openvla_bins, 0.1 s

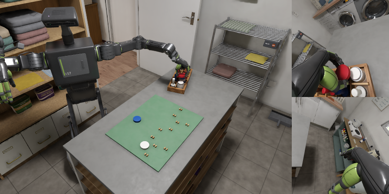R -594 -21 879, 0 78 62, 34 59 -74, 96, tips 15 -12 123, 21 106 124, 4 106 125, -13 107 122, -28 104 102. L 265 -166 1472, 0 79 61, -100 2 -3, 42, tips 15 -17 124, 25 -73 125, 6 -74 125, -10 -43 56, -22 -42 51. Base. Camera 908, 0 -78 -62

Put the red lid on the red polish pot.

128 128 128 128 128 128 255 128 128 128 128 128 128 128 128 128 128 128 128 128 128 128 135 120 142 128 121 121 71 128 128 128 128 128 128 128 128 128 128 128 128 128 128 128 128 128 128
